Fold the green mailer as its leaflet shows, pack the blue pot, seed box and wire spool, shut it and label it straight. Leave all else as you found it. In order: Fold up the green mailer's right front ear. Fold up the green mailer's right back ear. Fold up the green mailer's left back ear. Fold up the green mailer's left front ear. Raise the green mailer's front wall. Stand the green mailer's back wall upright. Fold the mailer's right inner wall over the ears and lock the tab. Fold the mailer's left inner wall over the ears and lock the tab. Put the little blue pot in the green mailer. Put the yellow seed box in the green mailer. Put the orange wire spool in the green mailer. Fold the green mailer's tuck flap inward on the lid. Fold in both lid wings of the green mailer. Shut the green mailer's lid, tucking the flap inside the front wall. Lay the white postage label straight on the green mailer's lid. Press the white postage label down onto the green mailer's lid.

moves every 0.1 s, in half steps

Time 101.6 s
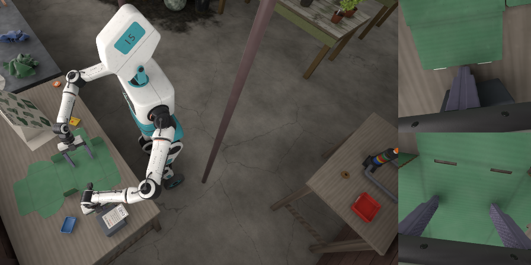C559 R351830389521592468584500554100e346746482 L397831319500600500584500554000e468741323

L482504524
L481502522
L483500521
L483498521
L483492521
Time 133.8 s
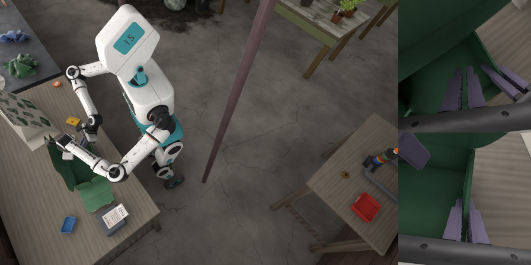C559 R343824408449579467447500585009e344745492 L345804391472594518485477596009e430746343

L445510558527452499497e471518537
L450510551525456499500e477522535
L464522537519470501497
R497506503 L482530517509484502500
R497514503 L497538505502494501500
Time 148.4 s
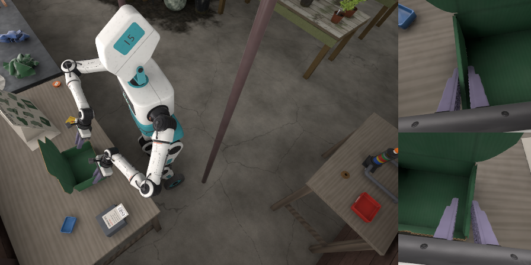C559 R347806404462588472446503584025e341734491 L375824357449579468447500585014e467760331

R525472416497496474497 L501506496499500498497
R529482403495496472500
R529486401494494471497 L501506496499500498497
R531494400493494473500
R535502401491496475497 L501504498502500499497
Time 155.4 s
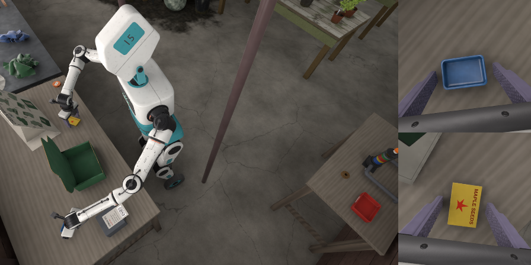C559 R315830464480598507530500595084e346738527 L356830298456590504510500599109e448752333

hold
hold
R500500500500500500497 L500498500500500500497
hold
R500500500500500500497 L502500499500500500497
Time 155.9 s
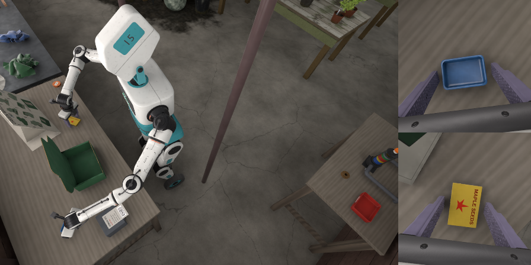C559 R315831463480598507530500595078e346738527 L356830298456590504510500599103e448752333

hold
R500500500500500500497 L500500500500500500497
hold
R500500500500500500497 L500500500500500500497
hold
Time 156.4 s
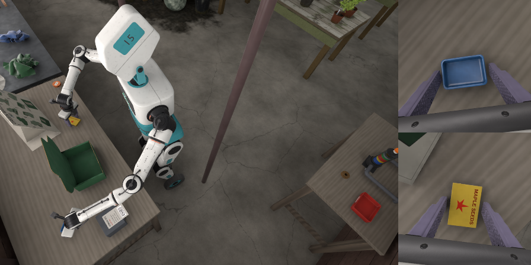C559 R315831463480598507530500595069e346738527 L356830298456590504510500599094e448752333

R500500500500500500497 L500500500500500500497
hold
R500500500500500500497 L500500500500500500497
hold
R500500500500500500497 L500500500500500500497
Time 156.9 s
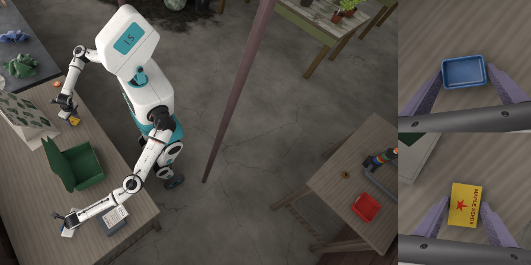C559 R315831463480598507530500595063e346738527 L356830298456590504510500599088e448752333

hold
R500500500500500500497 L500500500500500500497
hold
R500500500500500500497 L500500500500500500497
hold
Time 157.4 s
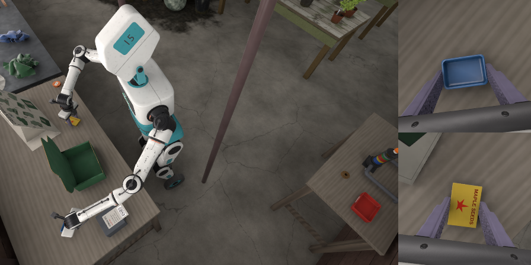C559 R315830463480598507530500595055e346738527 L356830298456590504510500599080e448752333

R500500500500500500497 L500500500500500500497
hold
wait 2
R500470500 L500466500e508480485
R500440500 L500430500
R500418500 L504404501
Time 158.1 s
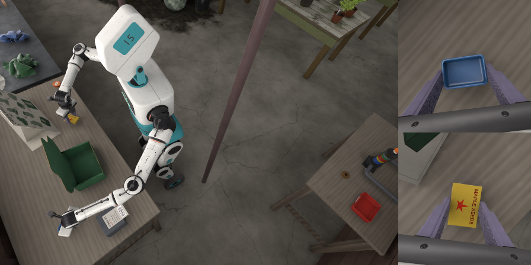C559 R315822464480598507530500595054e346736529 L356820298456590504510500599080e451748330

R501410498500498500500 L510398506500498500500
R507410481500490500500 L533408514500494500500
R515418463500480500500e492468486 L561428527502488499500
R527440441500466500500e485474469 L579458540502484499500
R535464422500456500500 L587484553502480499500e607482483
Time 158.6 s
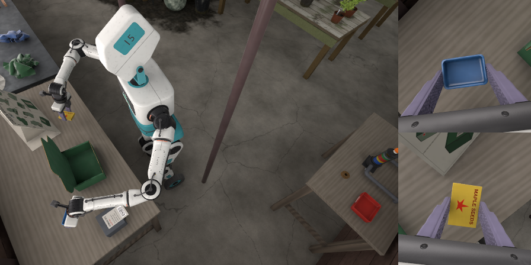C559 R319801453479598502510500599054e345727527 L371801305456590498499501600080e471739322

R536484413502452499500 L579498570502478499500
R538494411500452500500 L563494584502476499500
R535504422499456498500 L547500595502472499500
R528502436499464498500 L529498600502472499500
R517500464500480500500 L505498602504474499500
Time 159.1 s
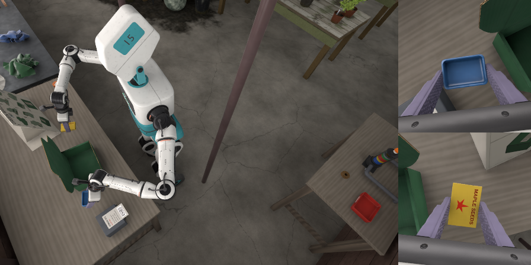C559 R328800433480598494471500596054e341726512 L385799329458590488474501596080e487737322

L480498601502474499500
R498500501 L453500594502478499500
L434500584502482499500e390522514
L426500576502484499500
L423500575501484502500
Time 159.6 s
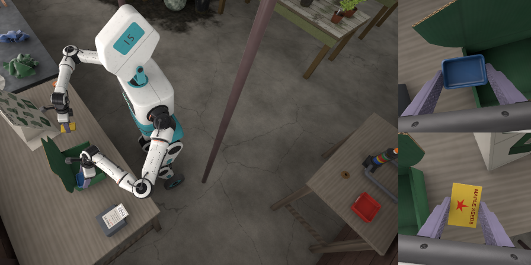C559 R328800432480598494470500595054e341726511 L369799353461590481456500590080e462743325

L423502575501484502500
L428506571501486502500
L448528552500490500500
L469546529500494500500
L487532512501498502500
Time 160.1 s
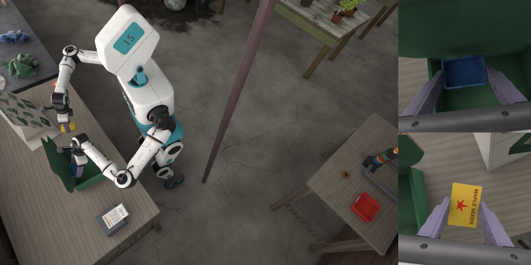C559 R328800432480598494470500595054e341726511 L355806367464590477446500584080e439750337

hold
L502500499
hold
L500506500
L500532500
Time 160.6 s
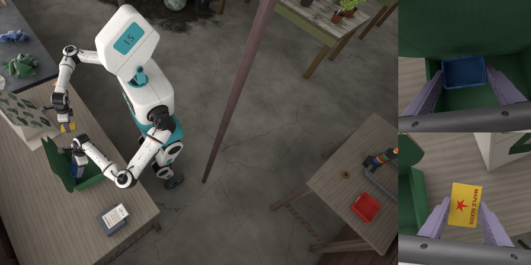C559 R328800432480598494470500595054e341726511 L355807367463590477447500584080e440751338

L502560499e506520507
L501578498e508526508
L501580498e507530511
L502566499
L500546500500500500511
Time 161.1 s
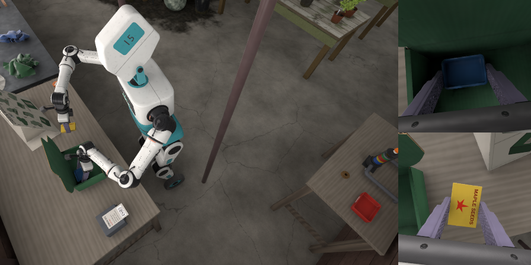C559 R328800432480598494470500595054e341727511 L355827367463590477446500584080e442758340

L500524500
hold
hold
hold
hold
R507500481500496500500 L500464500
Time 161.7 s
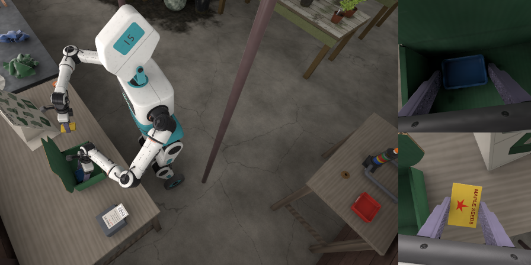C559 R328800432480598494470500595054e341727511 L355828367464590477446500584091e442759341

R514500461500490500500 L500426500
R520500445500486500500 L502404499
R522500436500484500500 L509398494500498500497e496452478
R525500431500484500500 L532406481
R524500429498486501500 L558418470501500498500
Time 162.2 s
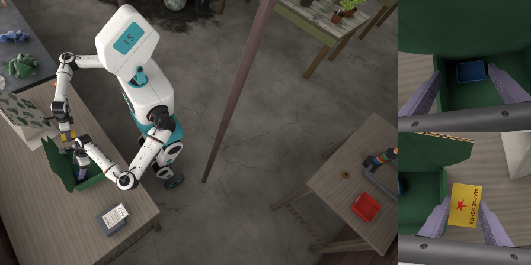C559 R334800415481598492457500590054e340727497 L360802364463590477446500584088e443749335

R524502429498488501500 L574432461
R524502429500488500500 L582440457501500496497
R525504431500490500500 L583438461502500493500
R525504431498492501500 L581430470503500495497
R523508432498492501500 L576422481503500495500e554456477
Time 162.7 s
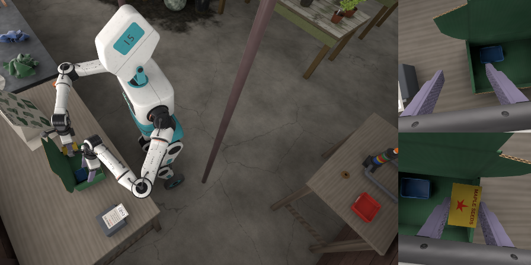C559 R341801396482598490449500586054e343728479 L382783354465591478446500584082e461740324

R520514436498492501500 L570418491503500495497e539452485
R513526457 L559422496503500495500e528458490
R505532482 L548434499503498495497e519466493
R501524496 L527462501
L509488502499500498497
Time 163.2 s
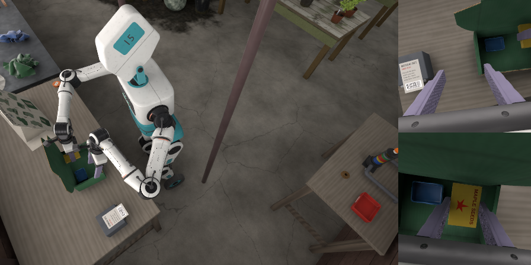C559 R343807388483598489447500585054e347732469 L394767354468593480446500584073e469730321

hold
L498502501499500498497
hold
L500500500500500500497
hold
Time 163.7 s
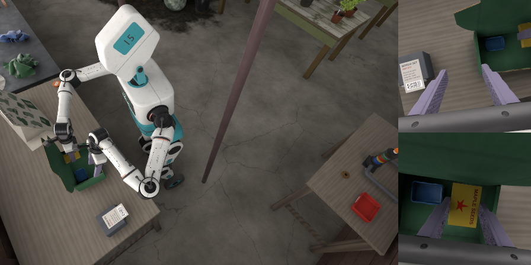C559 R343807388483598489447500584054e347732470 L394767354468593479446500584067e469730321

L500500500500500500497
hold
L500500500500500500497
hold
R500504500 L500500500500500500497
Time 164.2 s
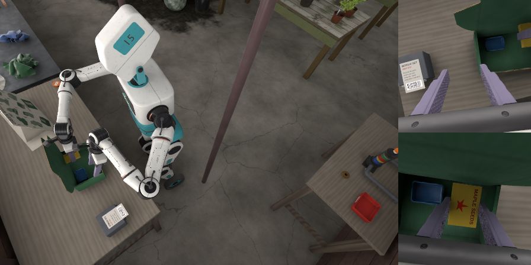C559 R343807388483598489447500584054e347732470 L394767354468593479446500584058e469730321

R500532500
R500562500 L500500500500500500497
R500578500
R501580502 L500500500500500500497
R500566500
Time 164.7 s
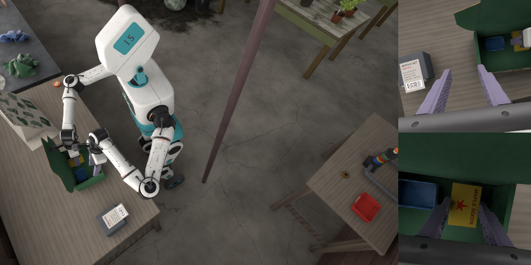C559 R343825388483598489447500585054e349740468 L394767354468593479446500584052e469730321

R500548500500500500516 L500500500500500500497
R500524500
L500500500502500499497
hold
L500500500500500500497
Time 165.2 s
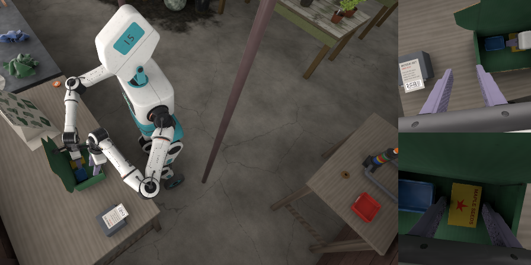C559 R343830388483598489447500585070e350743468 L394767354469593480446500584043e469730321

hold
L500500500500500500497
hold
L500500500500500500497
hold
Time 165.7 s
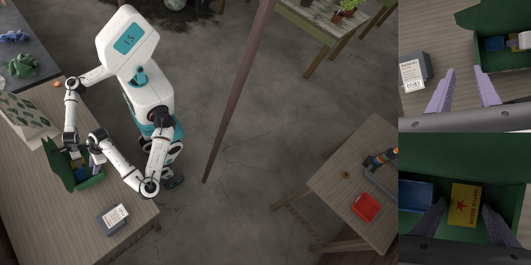C559 R343830388483598489447500585070e350743468 L394767354469593480446500584037e469730321

L500500500500500500497
hold
R500488500 L500500500500500500497
R500456500
R500424500 L500500500500500500497
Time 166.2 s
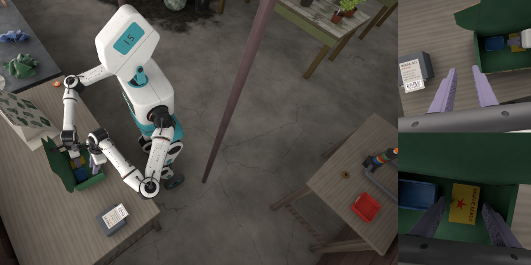C559 R343823388483598489447500584070e349741468 L394767354469593480446500584028e469730321

R500404500
R497404513500502500503 L502500499500500500497
R491422542501506502500
R483450573499510504507 L500500500500500500497
R478474593499514504500
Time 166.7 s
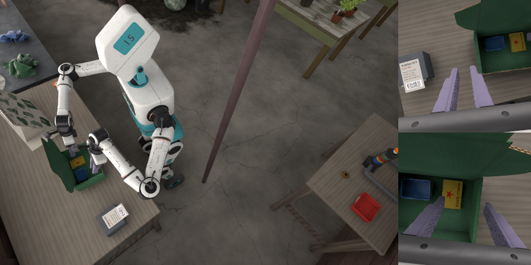C559 R340803400479597489451500587077e343729478 L394767354469593480446500584022e469730321

R474492602499516502504
R473498605499518502500
R469498606499518504500
R464498603499518504500
R459500600501518504503 L500500500500500500497
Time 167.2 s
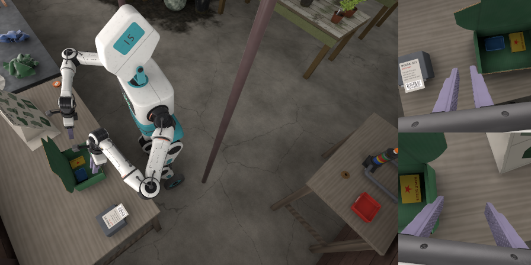C559 R332801428474596490467501594084e340727506 L394767354469593480446500584022e469730321

R452504598501520504500 L500500500500500500497
R448504597501520502500
R443504596502520501500
R442502592502522501500
R442504591501522502500
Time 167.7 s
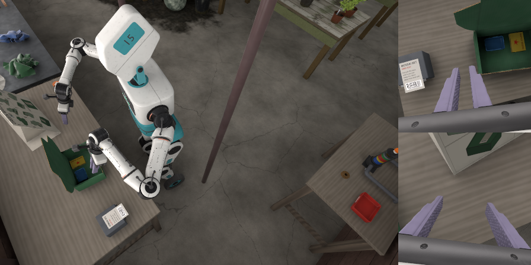C559 R317802455471596496486500599084e346727529 L394767354468593480446500584019e469730321

R440504593501520504500
R441504595501520504500
R442502592501520502500
R442502592501522502500
R442504592501522504500
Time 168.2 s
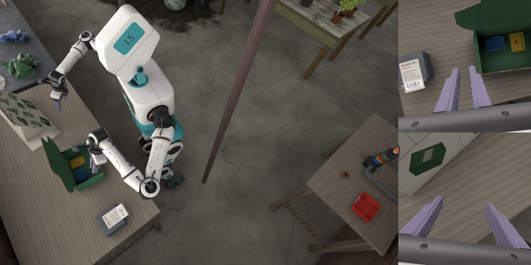C559 R301803481468595503506499600084e354726545 L394767354469593480446500584019e469730321

R442504592501520504500
R443502594501520504500
R443502594501520504500
R442504592501520502500
R440504591501522502500
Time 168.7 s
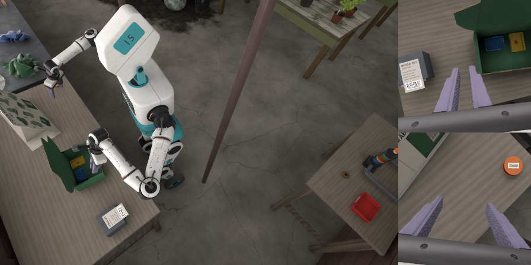C559 R285804507468594509525499597084e360726552 L394767354468593480446500584019e469730321

R442502592501522504500e501494504
R443502594501520504500
R443502594501520504500
R442504592501520504500
R445504588501520504500
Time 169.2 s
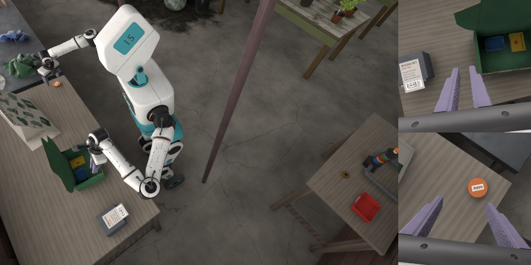C559 R269805534468593516544500590084e359726551 L394767354468593480446500584019e469730321

R451502580501518504500
R463500560501514504500
R483500528
R495500505
hold
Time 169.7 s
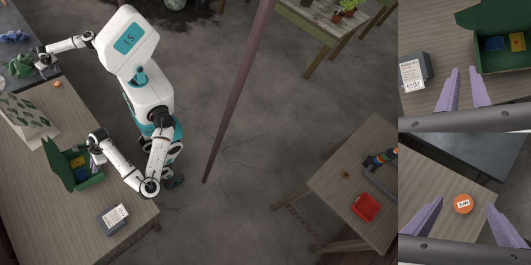C559 R262805544468593519551500586084e356728548 L394767354469593480446500584019e469730321

hold
R499536502
R497572503
R497584503
R497580503
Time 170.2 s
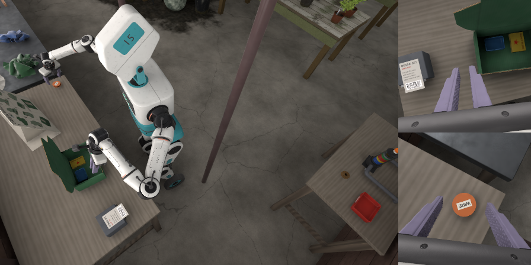C559 R262818544468593519551500586084e354732544 L394767354469593480446500584019e469730321

R499570502
R500554500
R500530500
hold
hold
R500498500500500500497
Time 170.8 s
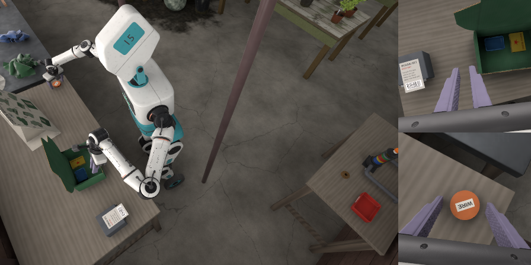C559 R262830545467593519551500586084e352738540 L394767354469593480446500584019e469730321

hold
hold
hold
R500500500500500500497
hold
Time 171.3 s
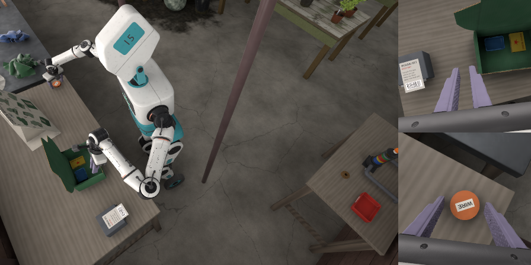C559 R262830545467593519551500586078e352738540 L394767354469593480446500584019e469730321

R500500500500500500497
hold
R500500500500500500497
hold
R500500500500500500497
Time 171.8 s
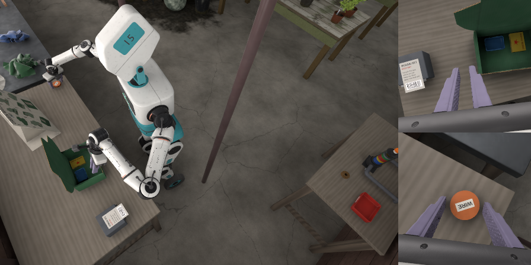C559 R262830545467593519551500586069e352738540 L394767354469593480446500584019e469730321

hold
R500500500500500500497
hold
R500500500500500500497
hold
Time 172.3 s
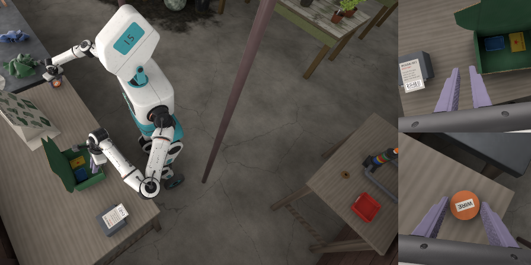C559 R262830545467593519551500586063e352738540 L394767354469593480446500584019e469730321

R500500500500500500497
hold
R500500500500500500497
hold
R500500500500500500497
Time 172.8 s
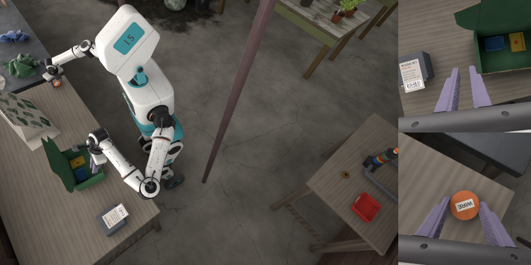C559 R262830545467593519551500586057e352738540 L394767354469593480446500584019e469730321

hold
R500500500500500500497
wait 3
R500466500500500500497
R502428499
R505404495
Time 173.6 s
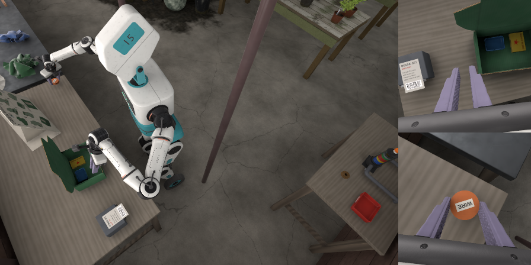C559 R262820545467593519551500586055e354734543 L394767354469593480446500584019e469730321

R508400485499496498500
R524414460499490498500e520458534
R540436435500486500500e524466535
R553464419500482500500e525484530
R559486411500480500500
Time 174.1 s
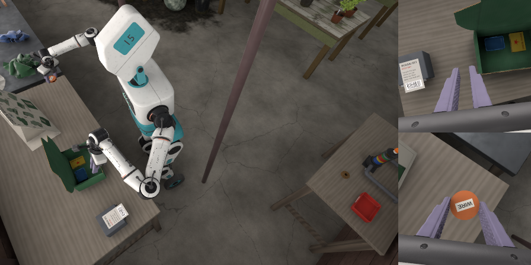C559 R272802529465593515540500592055e360725553 L394767354469593480446500584019e469730321

R560496407500480500500
R561500405499480498500
R561502405499480498500
R561500405499478498500
R561500405499478498500
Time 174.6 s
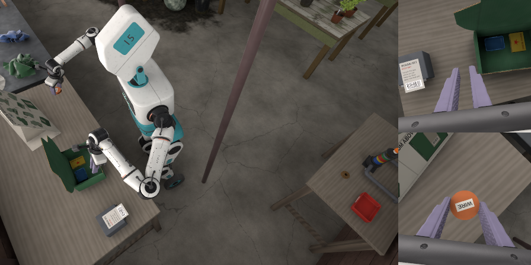C559 R288801503463593508521500598055e361725554 L394767354469593480446500584019e469730321

R561500405499478498500
R561500406499480498500
R560500407500480500500
R559500405500478500500e472496466
R561500405499478498500e470500460
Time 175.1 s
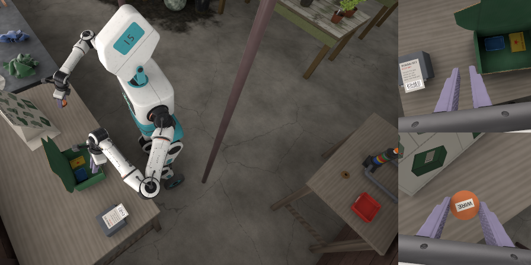C559 R305801476462593501501500600055e355726547 L394767354469593480446500584019e469730321

R561498406499480498500e468504453
R561500406499480498500e467502449
R561498406498478501500
R561498406500478500500
R561500406500480500500
